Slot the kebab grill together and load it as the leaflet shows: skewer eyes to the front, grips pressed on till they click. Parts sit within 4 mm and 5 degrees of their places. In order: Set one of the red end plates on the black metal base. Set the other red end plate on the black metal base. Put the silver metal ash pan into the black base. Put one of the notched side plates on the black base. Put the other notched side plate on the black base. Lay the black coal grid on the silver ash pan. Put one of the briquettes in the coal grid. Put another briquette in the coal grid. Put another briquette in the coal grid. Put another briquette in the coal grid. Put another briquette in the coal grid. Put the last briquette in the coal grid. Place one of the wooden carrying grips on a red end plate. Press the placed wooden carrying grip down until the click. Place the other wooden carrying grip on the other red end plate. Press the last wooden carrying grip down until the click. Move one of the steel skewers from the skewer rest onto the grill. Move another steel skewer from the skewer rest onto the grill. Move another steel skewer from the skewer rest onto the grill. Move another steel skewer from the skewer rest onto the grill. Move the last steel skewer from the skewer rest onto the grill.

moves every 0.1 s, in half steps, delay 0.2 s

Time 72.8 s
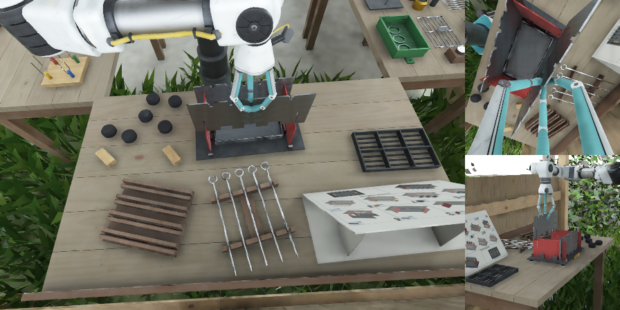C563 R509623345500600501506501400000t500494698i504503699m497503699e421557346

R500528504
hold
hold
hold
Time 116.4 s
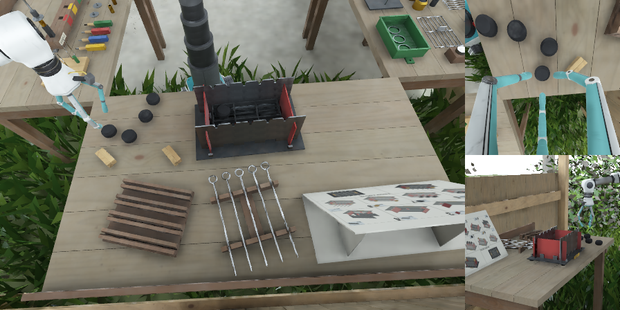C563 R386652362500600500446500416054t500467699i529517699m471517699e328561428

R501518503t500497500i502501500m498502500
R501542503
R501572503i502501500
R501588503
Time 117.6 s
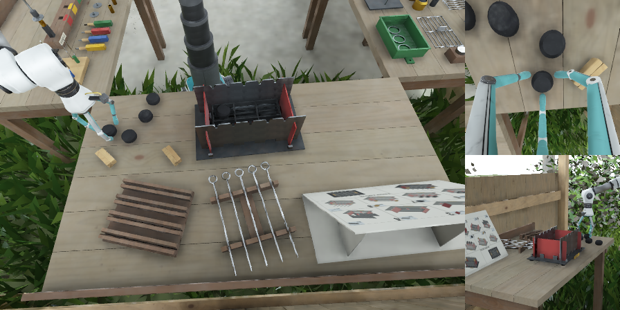C563 R386671362500600500446500416059t500464699i531518699m469518699e331566425

Rt500505500i496498500m504497500
Rt500505500
Rt500505500i496498500m504498500
Rt500505500i496498500m504498500
Rt500505500i496498500m504498500
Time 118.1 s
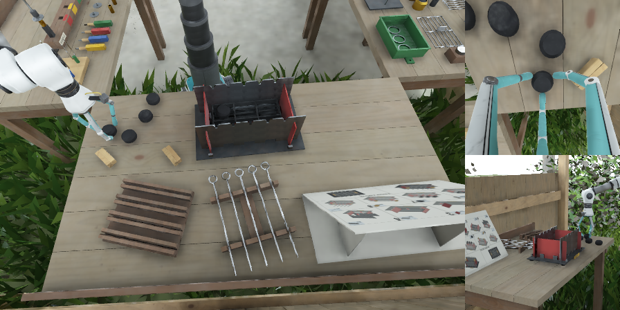C563 R386671362500600500446500416049t500470699i527516699m473516699e331566425

Rt500502500i498498500m502498500
Rt500507498i491494498m509494498
Rt500512496i485490495m516490495
Rt500514496i483489494m518489494
R502494504i483490495
R502480504m517490495
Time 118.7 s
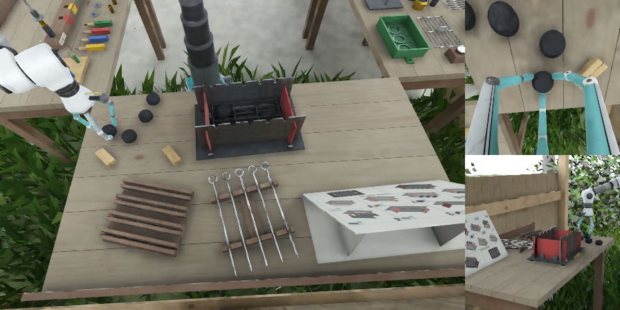C563 R386671362500600500446500416044t500472699i525515699m475515699e331566425

R505460503
R514434504500502500500
R530414504
R559404507502506501500
R587404510502508501500e521488468
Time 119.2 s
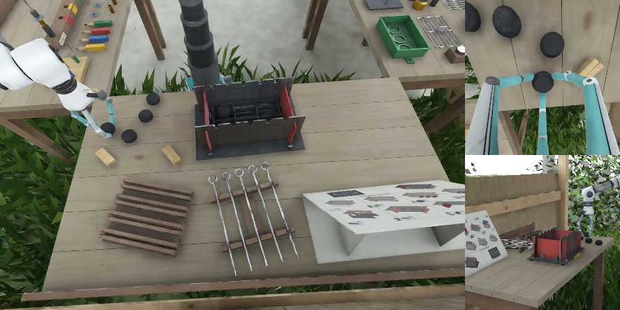C563 R386666362500600500446500416044t500472699i525515699m475515699e330565425

R613412513502510501500
R629424513501510503500
R639436517502512501500
R644446515500512500500
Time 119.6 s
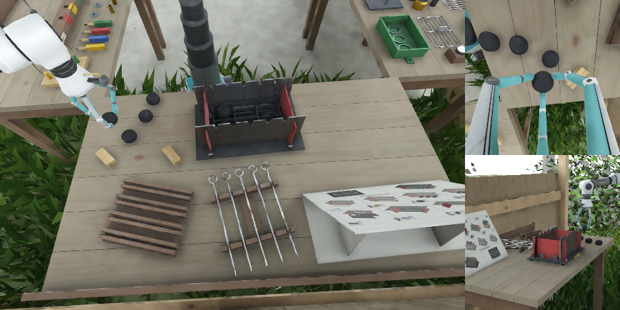C563 R397652363500600501443500418044t500472699i525515699m475515699e333563422

R648452517500514500500
R649458516500514500500e588506422
R650462517500514500500e594502423
R650466517502514501500e606500423
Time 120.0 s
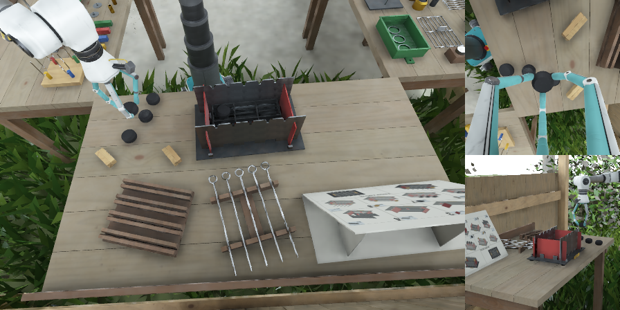C563 R419643365499600501438500422044t500472699i525515699m475515699e343564410

R650468517500514500500e609502429
R650470517500514500500e616498434
R652470518501512498500e621500441
R652474518501512498500
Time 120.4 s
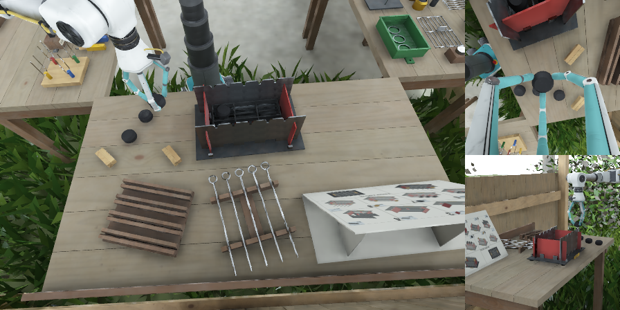C563 R442638367499600502432501427044t500472699i525515699m475515699e360564397

R654478519501512498500
R655486517500514500500
R652496518500514500500
R652506518500514500500
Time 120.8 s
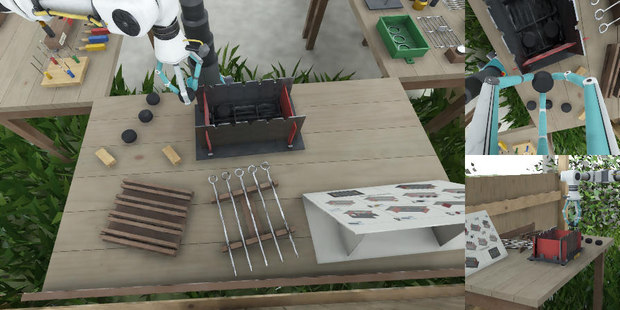C563 R465634369499600502427501432044t500472699i525515699m475515699e380564388

R646522516500514500500
R637538516498512499500
R613560513498510499500
R588574512498508499500
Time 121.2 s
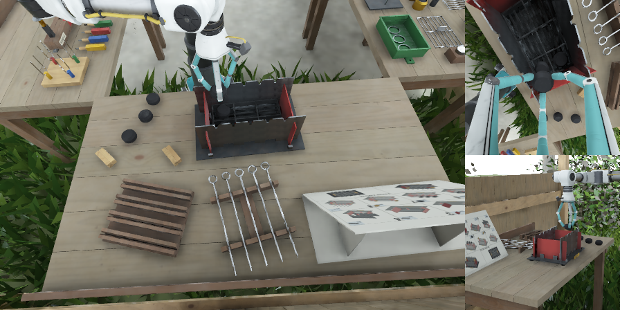C563 R489635372499600503422501438044t500472699i525515699m475515699e402565384

R558580508
R534580506
R517570503
R507560504
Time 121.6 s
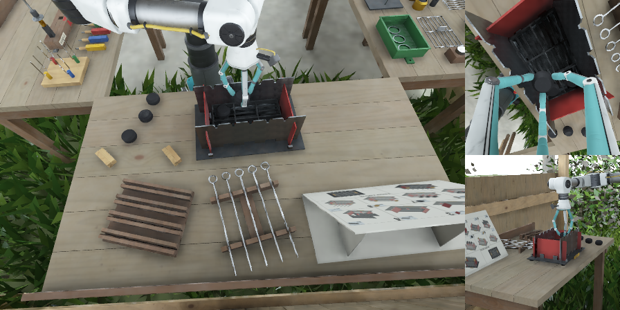C563 R505645373499600503419501441044t500472699i525515699m475515699e417570385

R502550504
R501544505
R501532503
hold
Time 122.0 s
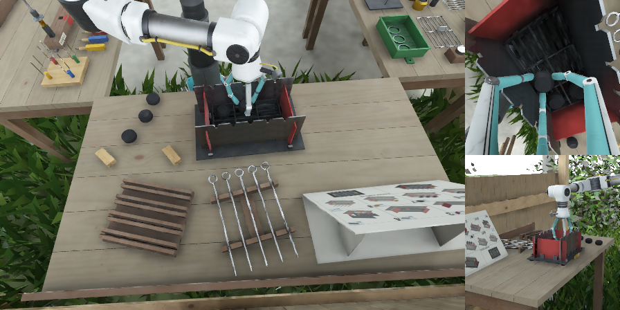C563 R507656374499600503419501442044t500472699i525515699m475515699e420576386

hold
hold
Rt500509498i488492497m513492496
R501500503t500503499i496497499m504497499
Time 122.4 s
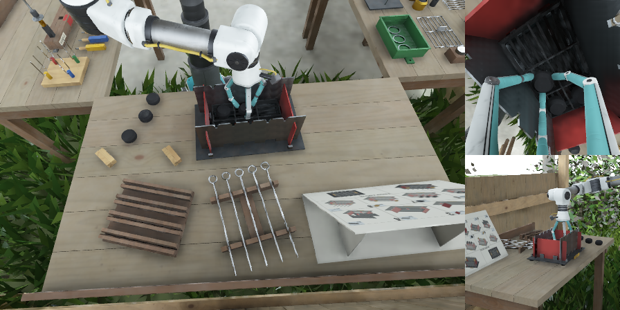C563 R507660374500600502419501442044t500472699i524515699m475515699e420577386

R501498503t500499500i501500500m500501500
R501496503t500499500i501501500m499501500
R501494503t500499500i502501500m499501500
R501488503t500498500i502502500m498501500
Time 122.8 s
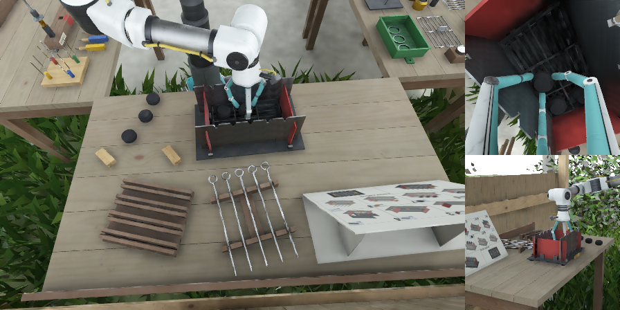C563 R507660374500600502419501442047t500470699i525515699m473515699e420577386

R501474503t500498500i503502500m498501500
R501454503t500498500
R499424502
R495398504t500499500i501500501
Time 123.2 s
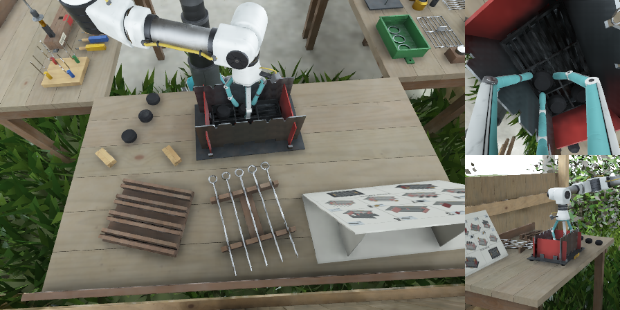C563 R507658374500600503419501442052t500468699i528517699m471517699e420577386

R485376505t500499500
R472368512
R451376515
R433396523500498500500
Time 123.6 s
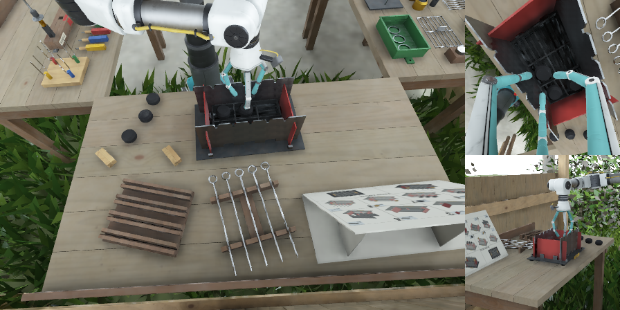C563 R506643374500600502419501442054t500467699i529518700m471517699e418570385

R409424528500496500500
R390452533
R374478537501494503500
R365502541501494503500
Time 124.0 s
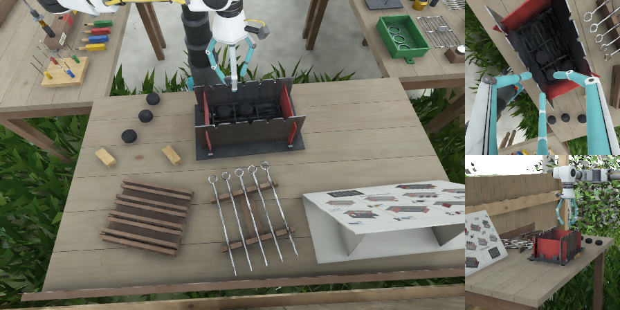C563 R495627377500600502419501441054t500467699i529517700m471517699e409563383

R362524542499494502500
R362540542
R362550542500496500500
R363556543502494501500
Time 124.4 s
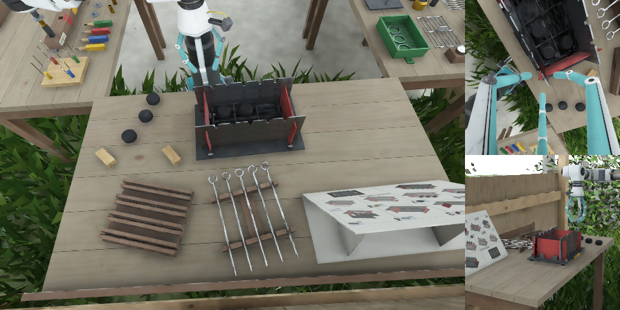C563 R474628382500600501421501438054t500467699i529517700m471517699e389562386

R365558541
R367560540499494502500e369508573
R367560540499494502500e371500582
R369560541499494502500
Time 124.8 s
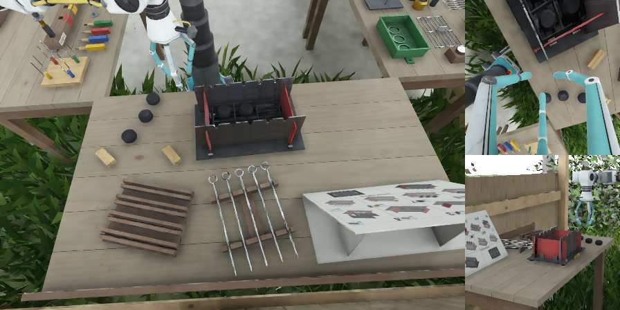C563 R452637388500600501423501436054t500467699i529517700m471517699e367566394

R374558540
R384552536500496500500
R404542529
R426532524500496500500
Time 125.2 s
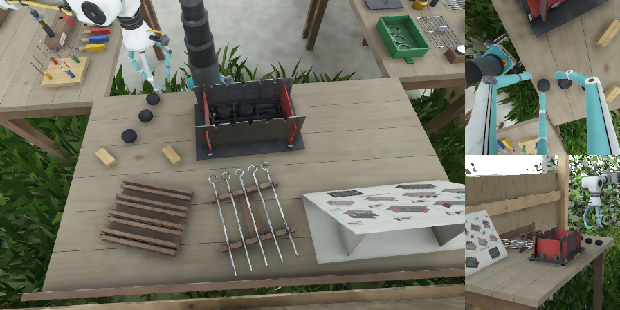C563 R432646394500600501425500434054t500467699i529517700m471517699e347566406

R456518516
R479510508
R492502505499500502500
hold
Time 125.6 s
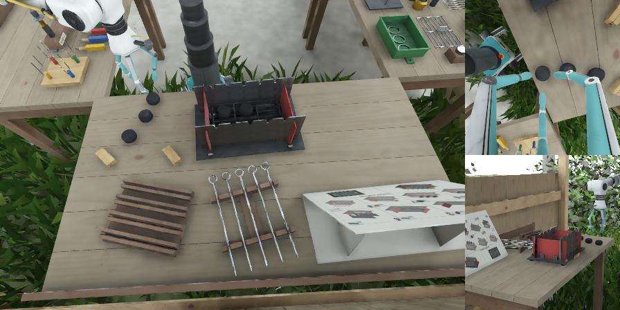C563 R420652397500600501426501433054t500467699i529517700m471517699e336565418

hold
hold
R503518502t500497500i502501500m498501500
R503542502
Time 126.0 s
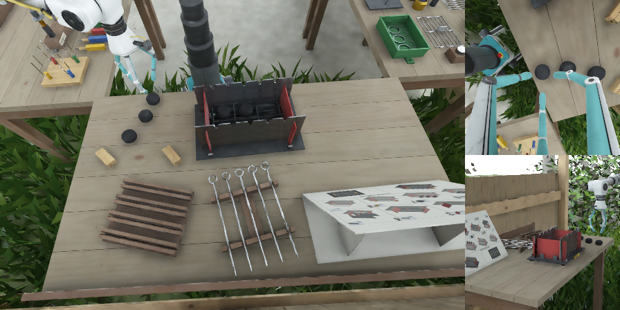C563 R420652397500600500426500433054t500467699i529517700m471517699e335565418

R502572504m498501500
R502588504i501500500
R501586503498500499500
R501572503
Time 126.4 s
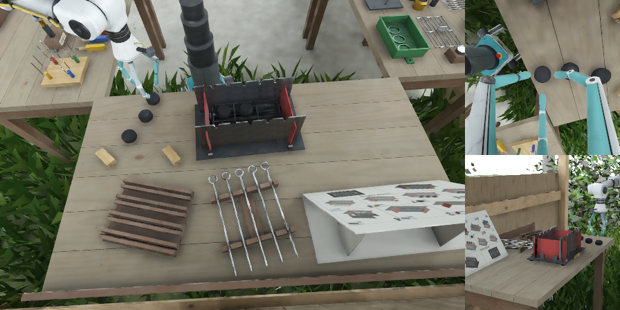C563 R420659397499600501426500433059t500464699i531518700m469518699e336566418

R501548503
hold
hold
hold
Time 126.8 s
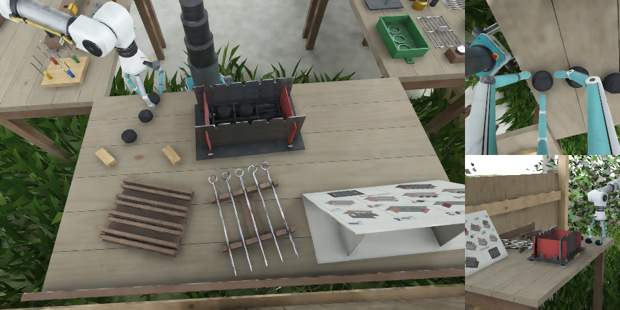C563 R420670397500600500426500433059t500464699i531518700m469518699e338570417

hold
Rt500502500i498498500m502499500
Rt500504500i496497500m504498500
Ri496497500
Rt500504500i495498500m504498500
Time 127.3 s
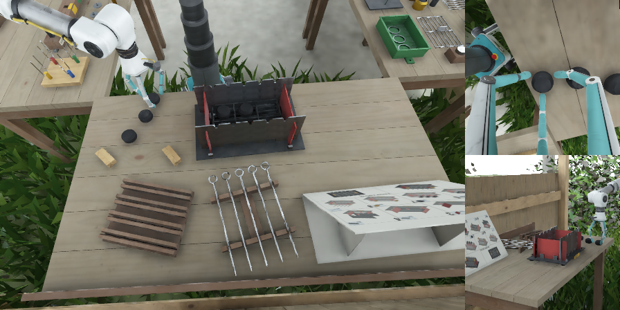C563 R420671397500600500426500433057t500465699i530517700m470517699e338571417

Rt500504500i495498500m504498500
Rt500504500i495498500m504498500
Rt500500501i499499500m501499500
Rt500505499i492495498m508495498
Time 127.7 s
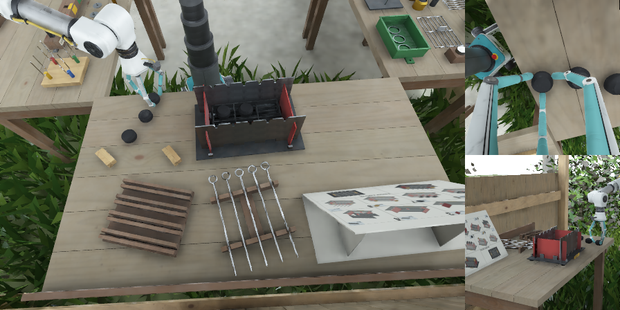C563 R420671397500600500426500433047t500470700i525515700m474515700e338571417

Rt500511497i486492495m515492496
Rt500514496i482490494m518490494
R501494503m518490494
R502478501t500512497
R503458502
R512428500
